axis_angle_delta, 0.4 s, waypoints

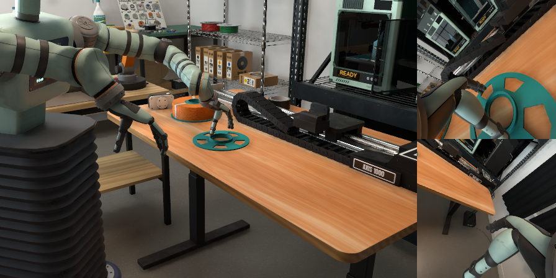R 516 -298 933, -1 0 -100, 98 19 -1, 81, tips 13 -11 103, 17 87 105, 3 90 105. L 563 303 782, 0 0 -100, -49 -87 0, 81, tips 12 11 103, 18 -89 104, 3 -89 105. Base. Camera 869 -1106 1273, -23 91 -34, 97 24 0

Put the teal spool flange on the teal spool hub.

right position: 0.0 0.0 0.0; thumb: 0.1 0.0 0.0; index: 0.1 0.2 0.0; middle: 0.0 0.0 0.0
left position: 0.0 0.0 -2.8; rotation: -0.23 -0.93 -0.30 0.2; thumb: 0.0 -0.1 0.0; index: 0.0 0.0 0.0; middle: 0.0 0.1 0.0
base: 0.0 0.0 0.0
